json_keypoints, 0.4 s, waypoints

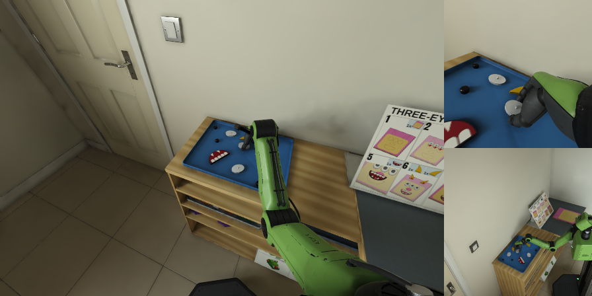R 656 -173 19, 12 26 -96, 90 -44 0, 22, tips 15 20 125, 15 70 126, 6 44 75, -10 40 66. Base. Head -7 46. Camera 130 -9 550, 69 -8 -72, -12 -99 0
{"arm": {"points": [640.6, -204.3, 134.4, 636.7, -164.2, 19.4, 674.5, -182.7, 19.4], "thumb": [15.5, 19.9, 124.9], "index": [14.9, 70.0, 126.1], "middle": [6.1, 43.9, 74.6], "ring": [-9.5, 39.9, 66.4]}, "base": [0.0, 0.0, 0.000], "head": [-0.116, 0.799]}

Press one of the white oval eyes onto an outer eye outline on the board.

{"arm": {"points": [640.7, -204.5, 133.3, 643.2, -167.9, 18.2, 667.5, -179.8, 18.2], "thumb": [15.5, 25.3, 123.9], "index": [15.8, 63.2, 124.1], "middle": [6.1, 44.0, 70.6], "ring": [-9.5, 39.9, 62.6]}, "base": [0.1, 0.0, 0.000]}
